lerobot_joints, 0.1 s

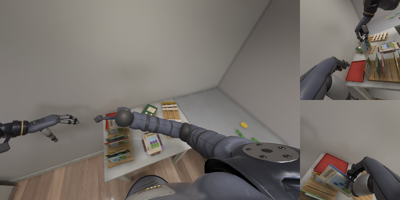R joints 36 10 -60 110 3 -95 74, 488 42 240, 7 18 -98, 99 -13 5, 1, tips 15 40 124, 23 56 125, 6 55 125, -10 42 56, -22 42 51. L joints 43 75 -54 97 122 -53 -57, 485 314 281, 0 -24 -97, -51 84 -21, 96, tips 15 12 123, 21 -106 124, 4 -106 125, -13 -107 122, -28 -104 102. Torso joints 911. Base. Camera 126 -25 771, 64 -21 -74, -31 -95 0
{"right_j1.pos": 36.5, "right_j2.pos": 9.9, "right_j3.pos": -60.3, "right_j4.pos": 109.8, "right_j5.pos": 2.9, "right_j6.pos": -95.5, "right_j7.pos": 73.5, "right_grip.pos": 1, "right_thumb_x.pos": 15.2, "right_thumb_y.pos": 39.8, "right_thumb_z.pos": 123.9, "right_index_x.pos": 23.3, "right_index_y.pos": 55.7, "right_index_z.pos": 124.7, "right_middle_x.pos": 5.8, "right_middle_y.pos": 55.1, "right_middle_z.pos": 124.9, "right_ring_x.pos": -9.7, "right_ring_y.pos": 42.1, "right_ring_z.pos": 56.4, "right_little_x.pos": -22.0, "right_little_y.pos": 41.7, "right_little_z.pos": 51.3, "left_j1.pos": 43.2, "left_j2.pos": 74.8, "left_j3.pos": -53.9, "left_j4.pos": 96.8, "left_j5.pos": 122.4, "left_j6.pos": -52.8, "left_j7.pos": -56.5, "left_grip.pos": 100, "left_thumb_x.pos": 15.1, "left_thumb_y.pos": 12.0, "left_thumb_z.pos": 123.1, "left_index_x.pos": 21.1, "left_index_y.pos": -105.7, "left_index_z.pos": 124.2, "left_middle_x.pos": 4.0, "left_middle_y.pos": -106.2, "left_middle_z.pos": 125.3, "left_ring_x.pos": -12.5, "left_ring_y.pos": -106.9, "left_ring_z.pos": 121.5, "left_little_x.pos": -28.1, "left_little_y.pos": -104.4, "left_little_z.pos": 102.2, "t1.pos": 910.6, "forward.pos": 0.0, "left.pos": 0.0, "turn_left.pos": 0.0}

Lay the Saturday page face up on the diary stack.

{"right_j1.pos": 32.0, "right_j2.pos": 11.4, "right_j3.pos": -56.2, "right_j4.pos": 114.5, "right_j5.pos": 1.2, "right_j6.pos": -99.5, "right_j7.pos": 80.2, "right_grip.pos": 0, "right_thumb_x.pos": 16.8, "right_thumb_y.pos": 57.3, "right_thumb_z.pos": 116.9, "right_index_x.pos": 21.8, "right_index_y.pos": 47.4, "right_index_z.pos": 121.3, "right_middle_x.pos": 5.3, "right_middle_y.pos": 45.6, "right_middle_z.pos": 120.4, "right_ring_x.pos": -10.7, "right_ring_y.pos": 43.0, "right_ring_z.pos": 55.6, "right_little_x.pos": -21.4, "right_little_y.pos": 40.9, "right_little_z.pos": 51.8, "left_j1.pos": 43.2, "left_j2.pos": 74.8, "left_j3.pos": -53.9, "left_j4.pos": 96.8, "left_j5.pos": 122.4, "left_j6.pos": -52.8, "left_j7.pos": -56.5, "left_grip.pos": 100, "left_thumb_x.pos": 15.1, "left_thumb_y.pos": 12.0, "left_thumb_z.pos": 123.1, "left_index_x.pos": 21.1, "left_index_y.pos": -105.7, "left_index_z.pos": 124.2, "left_middle_x.pos": 4.0, "left_middle_y.pos": -106.2, "left_middle_z.pos": 125.3, "left_ring_x.pos": -12.5, "left_ring_y.pos": -106.9, "left_ring_z.pos": 121.5, "left_little_x.pos": -28.1, "left_little_y.pos": -104.4, "left_little_z.pos": 102.2, "t1.pos": 910.6, "forward.pos": 0.0, "left.pos": 0.0, "turn_left.pos": 0.0}
